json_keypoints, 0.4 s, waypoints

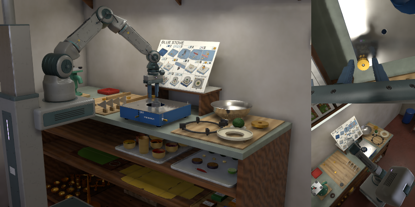R 612 -107 90, 0 1 -100, -99 15 0, 38. Base. Camera -854 -1405 508, 73 64 -23, 66 -75 0
{"arm": {"points": [611.8, -108.1, 210.4, 640.5, -111.8, 90.3, 582.7, -103.0, 90.5]}, "base": [0.0, 0.0, 0.000]}

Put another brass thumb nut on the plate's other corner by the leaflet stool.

{"arm": {"points": [611.1, -98.4, 239.9, 639.8, -100.5, 119.8, 581.6, -94.9, 120.0]}}
